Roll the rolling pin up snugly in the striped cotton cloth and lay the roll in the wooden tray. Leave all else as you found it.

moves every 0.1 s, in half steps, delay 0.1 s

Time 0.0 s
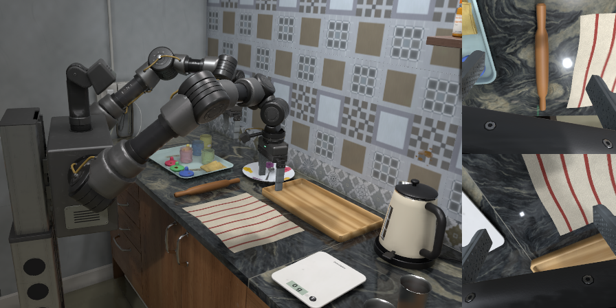C521 R534636545500600500467500594110e485563503 L504632652500600500533500406110e440566651

hold
R500498500 L500498500
R500490500e500492500 L500492500e500492500
R500482500e500482500 L500482500e500482500
R498472499e501472498 L498472499e499472502
R498466499e501464498 L498464499e499464502
R500456500e500458500 L500456500e500458500
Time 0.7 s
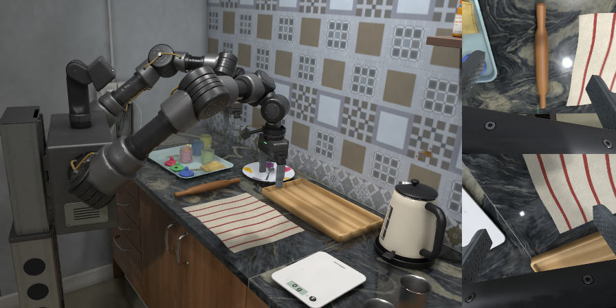C521 R534633545500600500467500594110e485560504 L504629652500600500533500406110e440562651

R500450500e499454504 L500450500e499454496
R499446502e496452505 L500446500e501454492
R500448500e497452503 L500448500e500454494
R498454499e500454500 L500454500e501456498
R498458499e501456498 L498458499e499456502
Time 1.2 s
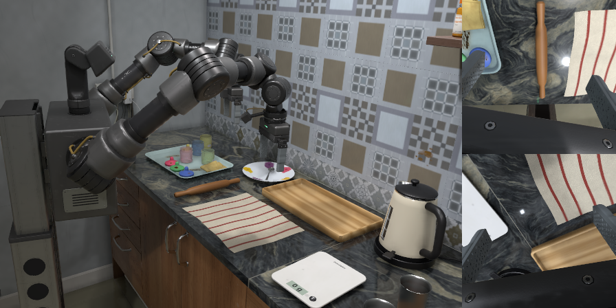C521 R534620545500600500467500594110e484548504 L504616652500600500533500406110e440551650

R500456500e500456500 L500458500e499456502
R500454500e500456500 L500454500e500456500
R500454500e499456502 L500452500e501456498
R500456500e500456500 L500456500e500456500
R500456500e500456500 L500456500e500456500
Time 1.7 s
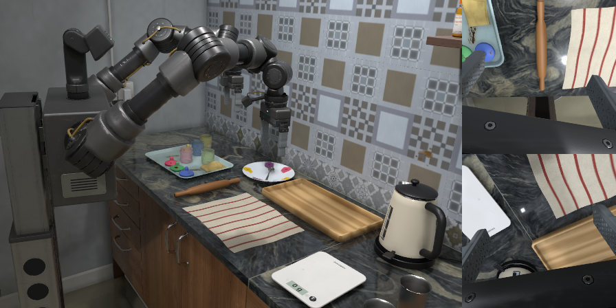C521 R534609545500600500467500594110e484537504 L504605652500600500533500406110e440539650

R500458500e501456498 L500458500e499456502
R500456500e500456500 L500456500e500456500
R500456500e500458500 L498456499e499456502
R500454500e500456500 L498454499e500456500
R498456499e501456498 L498456499e499456502
